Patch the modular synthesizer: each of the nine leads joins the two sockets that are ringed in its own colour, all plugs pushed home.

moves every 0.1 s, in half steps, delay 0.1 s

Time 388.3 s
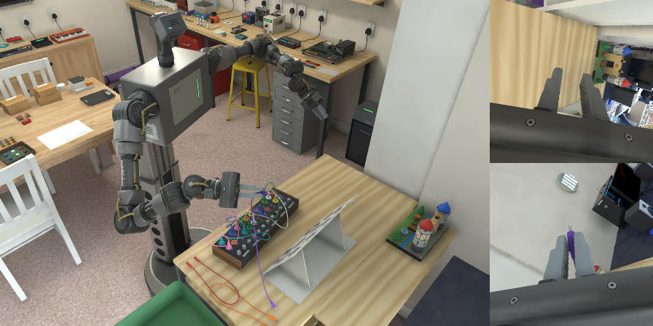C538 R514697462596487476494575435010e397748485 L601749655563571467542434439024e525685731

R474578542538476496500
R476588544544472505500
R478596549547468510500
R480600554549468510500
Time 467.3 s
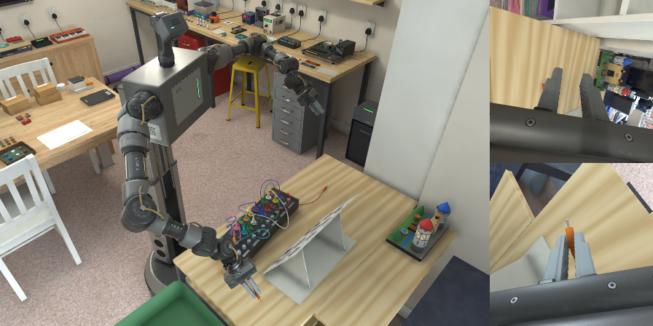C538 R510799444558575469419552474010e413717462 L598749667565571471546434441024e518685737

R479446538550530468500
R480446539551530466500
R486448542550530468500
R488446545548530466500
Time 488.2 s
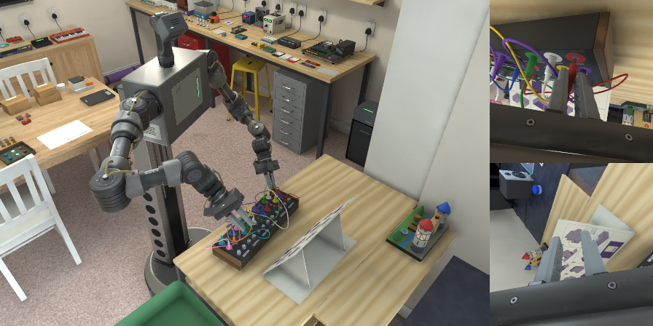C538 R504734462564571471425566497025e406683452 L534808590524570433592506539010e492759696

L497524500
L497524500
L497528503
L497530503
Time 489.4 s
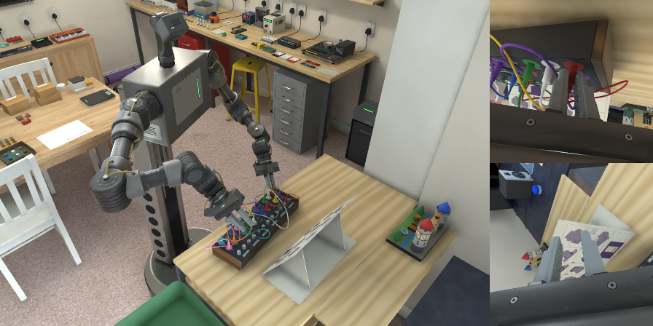C538 R505734462564571471425566497025e406683452 L534811590524571433592506538010e491759696

hold
hold
hold
hold
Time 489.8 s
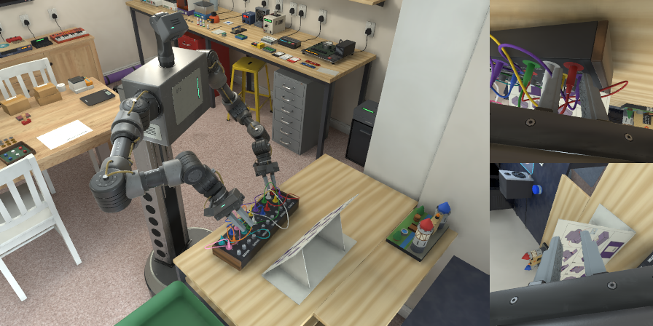C538 R505734462564571471425566497025e406683452 L534811590524571433592506538024e491759696

hold
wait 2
L497492506
L494482517
L490470530
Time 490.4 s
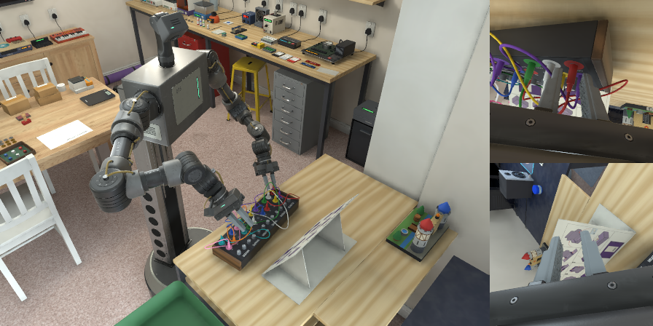C538 R505734462564571471425566497025e406683452 L533809592524571433592506539024e491758698

L487462535
L483460534
L480462528500496500500
L479472510501484499500
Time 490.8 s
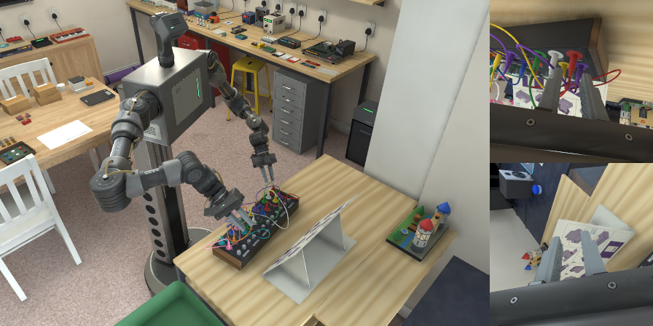C538 R505734462564571471425566497025e406683452 L530801599524571434592505540024e491755706

L476484490501472496500
L473490476501466496500
L472492472501464496500
L472494472501466496500
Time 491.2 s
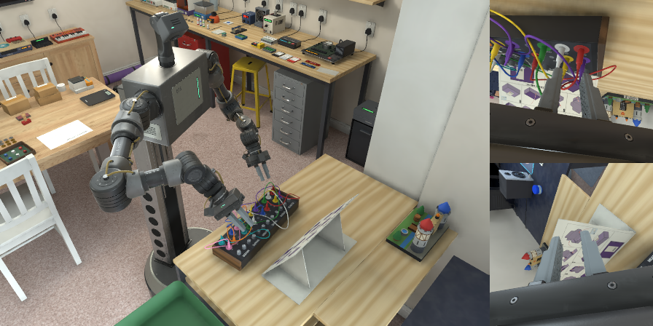C538 R504734462564571471425566497025e406683452 L525798595540570441581503559024e476763700

L473496476503468497500e385542417
L479498481503474497500e397532416
L485500490503480497500e418520426
L493502496503488497500e454510453
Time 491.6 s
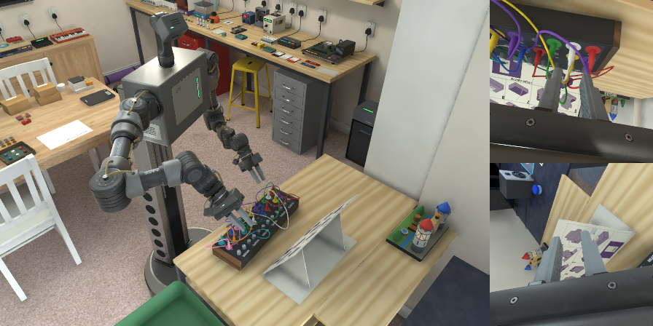C538 R504734462564571471425566497025e406683452 L520797591551571451569501573024e456769684

Le482504479
hold
hold
hold
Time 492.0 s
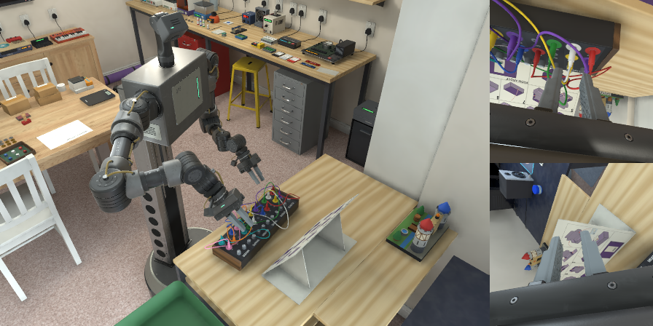C538 R505734462564571471425566497025e406683452 L520797591552571452567500574024e453770682

L507504490500498500496
L516510482500496500500
L524520476500496500500
L527526476500496500500
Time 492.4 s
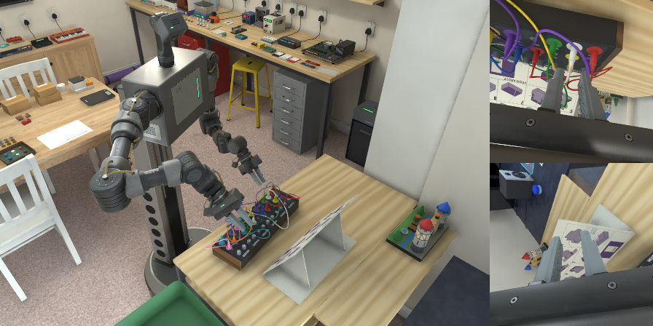C538 R504734462564571471425566497025e406683452 L522800588553571454566500575020e455770678

L523532480
L517536486
L513534490
L511528492
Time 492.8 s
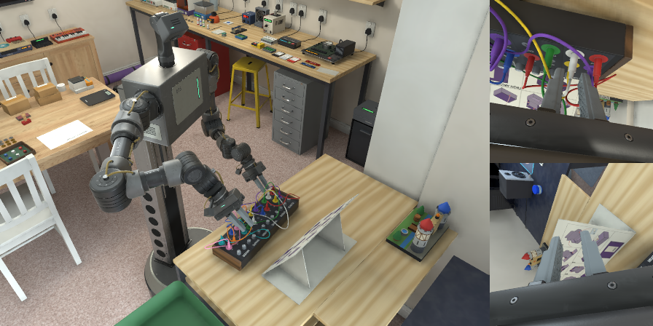C538 R504734462564571471425566497025e406683452 L527807584554571454565500576020e457771675

L509524494
L507520496
L504512499
hold
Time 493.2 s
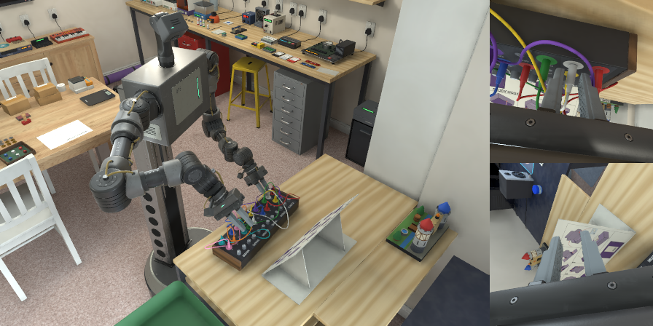C538 R505734462564571471425566497025e406683452 L528811583554571454565500576020e458771674

hold
L500498500500500500480
hold
hold
hold
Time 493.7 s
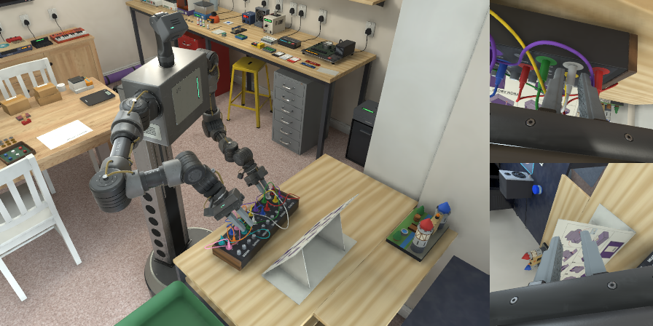C538 R504734462564571471425566497025e406683452 L528811583554571454565500576010e458771674

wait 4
L500502500
L500504500
L500510500
L500516500
L500522500
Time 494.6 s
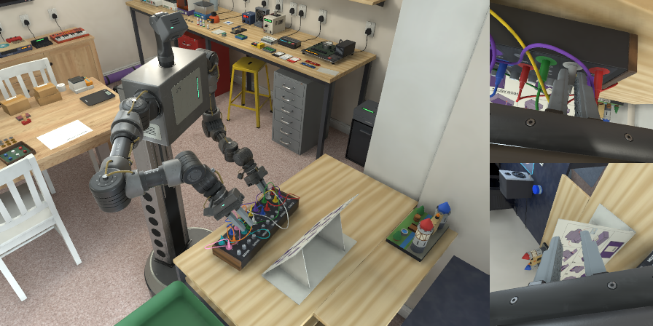C538 R504734462564571471425566497025e406683452 L528811583554570454565500576010e458771674

L500524500
L500526500
L499522501
L499514501
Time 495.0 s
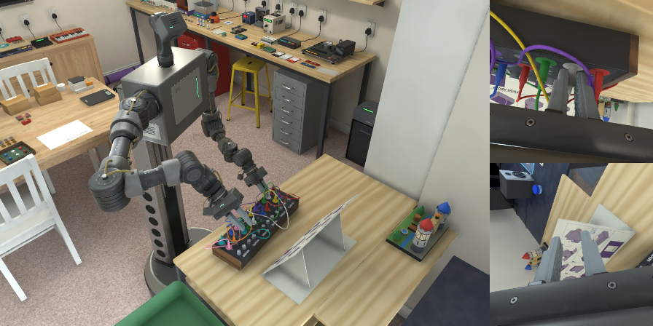C538 R504734462564571471425566497025e406683452 L528811583556568453565500576010e458771674

L499506501
L499504501
hold
hold
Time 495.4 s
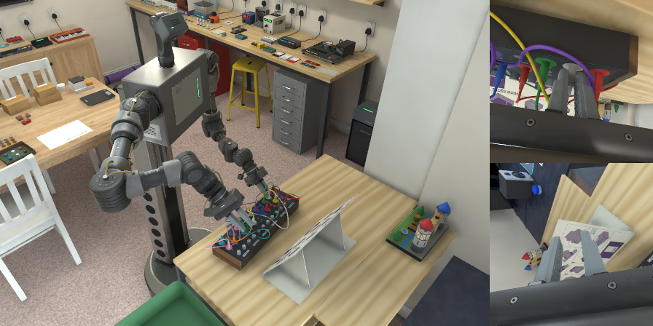C538 R505734462564571471425566497025e406683452 L528811583554570454565500576010e458771674

hold
hold
L499504501501500501510
hold
hold
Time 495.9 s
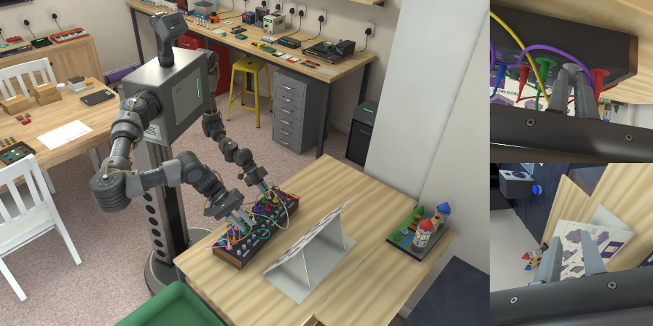C538 R504734462564571471425566497025e406683452 L528811583554570454565500576010e458771674

hold
L500500500
hold
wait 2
L496488504
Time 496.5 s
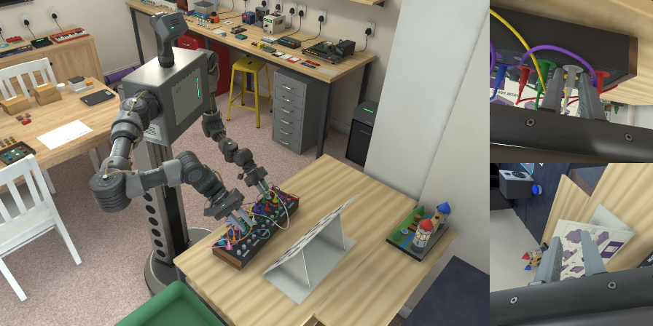C538 R504734462564571471425566497025e406683452 L528812583554571454565500576020e458771674

L489474508
L483462514
L480456517
L480452520
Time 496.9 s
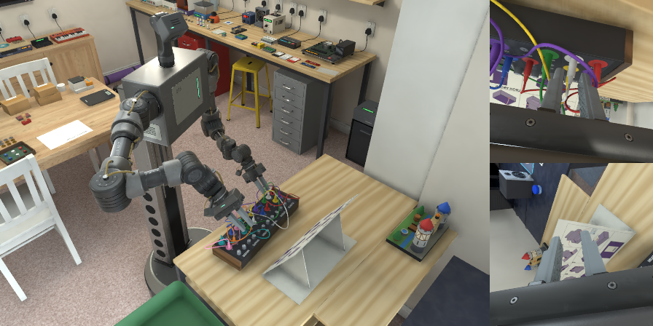C538 R505734462564571471425566497025e406683452 L525804586554571454565500576020e456770676

L483450523
L487442532
L494434540
L504446538500506500500e538492550
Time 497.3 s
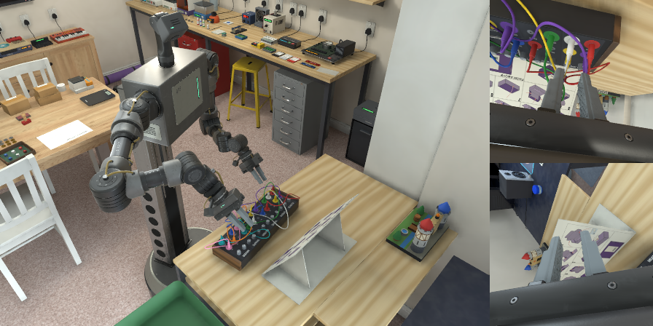C538 R504734462564571471425566497025e406683452 L522791593554571454565500576020e454770679

L515462530500512500500e590480588
L522472526500516500500e624462608
L522476526500516500500e639444607
L520476528500518500500e649426594
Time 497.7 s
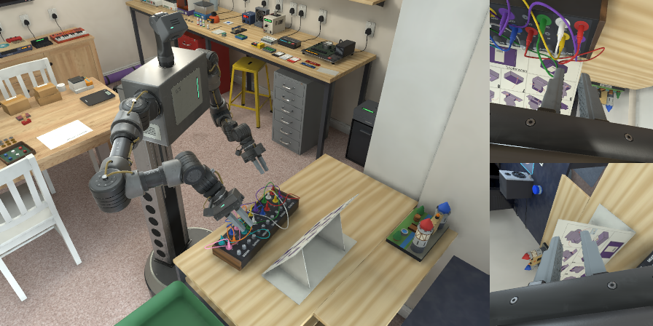C538 R505734462564571471425566497025e406683452 L526785598550570449572500569020e476763698

L524474533500520500500e656408579
L532474541500524503500e647394569
L538474547501528504500
L542470551501530504500
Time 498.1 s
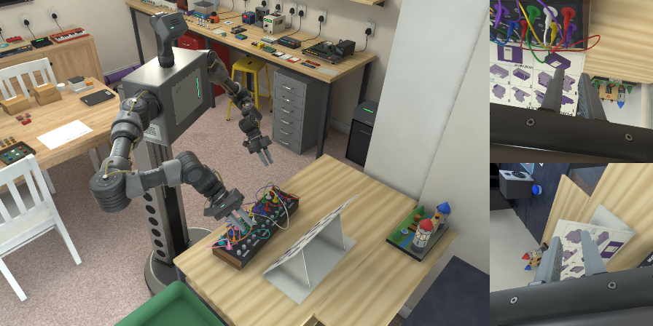C538 R504734462564571471425566497025e406682452 L532779605541570442582499557020e503744712

L551462557501534501500
L556454563501538501500
L548458557500534503500
L539464546500526503500
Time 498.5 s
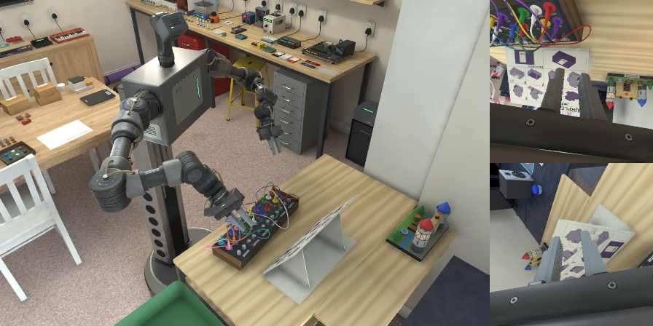C538 R505734462564571471425566497025e406682452 L543770617525571434594500535020e513724725

L528476531500520500500
L520484520500514500500
L508494509
hold
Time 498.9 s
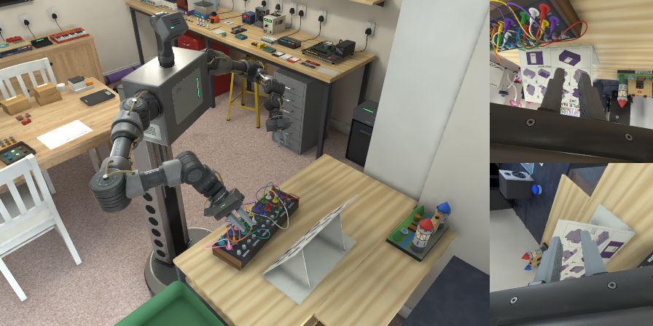C538 R505734462564571471425566497025e406683452 L547767622518571431597500525020e514718728

hold
hold
hold
hold
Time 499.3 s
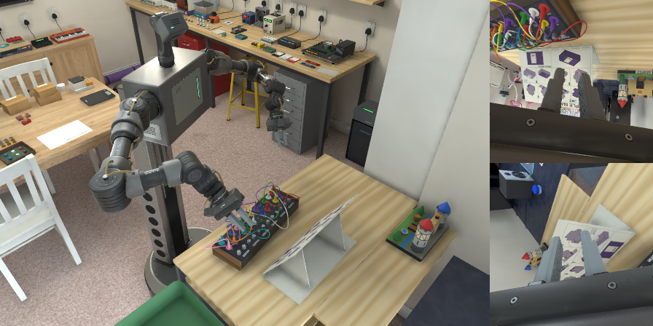C538 R504734462564571471425566497025e406683452 L547767622518571431597500525020e514718728

hold
hold
hold
hold
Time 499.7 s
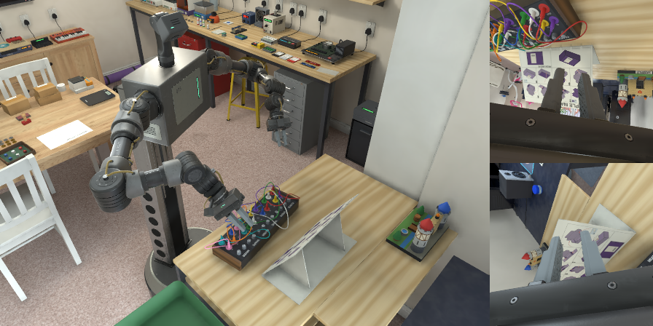C538 R505734462564571471425566497025e406683452 L547767622518571431597500525020e514718728

done
